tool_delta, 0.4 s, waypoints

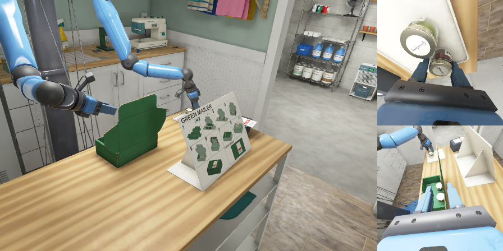R -257 425 865, 54 49 68, 78 2 -63, 36. L 97 668 1447, 33 94 9, -27 0 96, 53. Base. Camera 711, 4 48 88, 100 -8 0

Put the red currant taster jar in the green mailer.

R500500500 L495500486500500500485 B500500500
